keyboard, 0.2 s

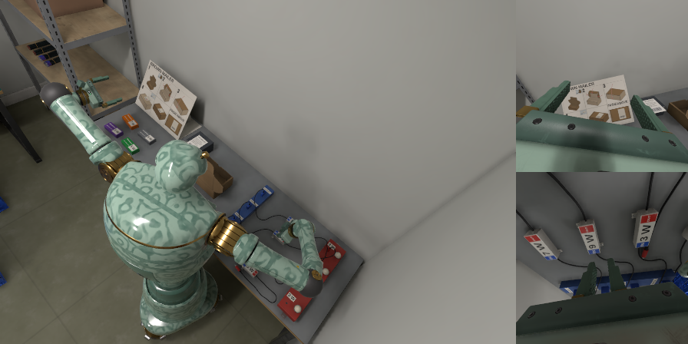R 334 1299 608, -28 91 30, -63 6 -77, 21. L -524 990 1134, 73 7 68, 60 41 -69, 110. Base. Camera 1394, 14 80 59, 99 -17 0

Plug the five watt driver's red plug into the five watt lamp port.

R> a15 f7 w14 i3 e2 j6
